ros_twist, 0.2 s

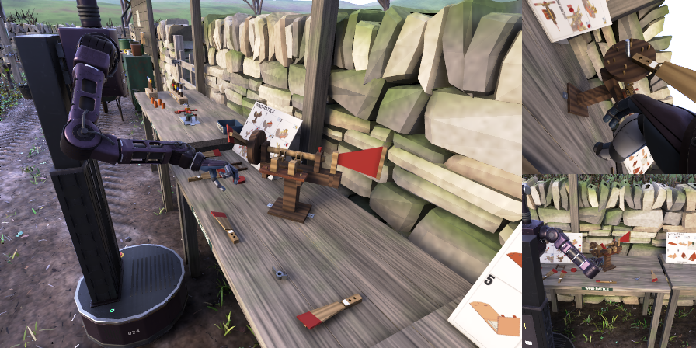R 424 -399 145, 39 -44 -81, 92 11 38, 33, tips 13 16 104, 20 62 105, 5 62 105, -8 34 55, -18 33 50. Base. Camera 228 -1251 617, 31 84 -44, 94 -33 3

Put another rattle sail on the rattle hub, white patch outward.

twist: {linear: {x: 0.003, y: -0.158, z: -0.071}, angular: {x: 0.26, y: 0.61, z: 0.08}}
gripper: {position: 0.032}
thumb: {thumb_x: 0.000, thumb_y: 0.000, thumb_z: 0.000}
index: {index_x: 0.000, index_y: 0.000, index_z: 0.000}
middle: {middle_x: 0.000, middle_y: 0.000, middle_z: 0.000}
ring: {ring_x: 0.000, ring_y: 0.000, ring_z: 0.000}
little: {little_x: 0.000, little_y: 0.000, little_z: 0.000}
cmd_vel: {linear: {x: 0.000, y: 0.000}, angular: {z: 0.00}}
